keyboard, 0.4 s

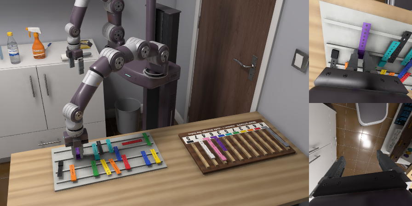R -413 772 1582, -1 100 0, 65 0 -76, 94. L -303 918 1027, -1 100 0, 94 1 34, 19. Base. Camera 950, 2 53 85, 100 -3 0

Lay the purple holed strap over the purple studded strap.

L> d11 r26 x19
